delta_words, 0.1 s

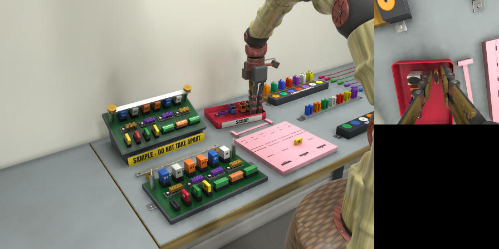R 226 551 1176, 0 100 -1, 32 -1 -95, 20. Base. Camera 589, -3 46 89, 100 6 0

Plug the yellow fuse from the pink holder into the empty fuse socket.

R up 1 open 1 B500500500
